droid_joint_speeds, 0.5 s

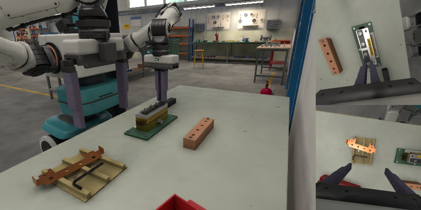R joints 119 54 -101 93 -72 102 -140, 462 -309 966, 0 0 -100, 0 100 0, 128. L joints 124 16 -113 99 -59 75 -23, 411 36 899, 0 0 -100, -100 9 0, 11. Torso joints 238. Base. Camera 819 -623 1137, -52 79 -33, 84 54 -3

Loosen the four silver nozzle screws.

[0.00, 0.00, 0.00, 0.00, 0.00, 0.00, 0.00, 0.00, 0.02, 0.00, -0.01, 0.01, 0.01, -0.02, 0.16, 0.84, 0.000, 0.000, 0.000, 0.000]
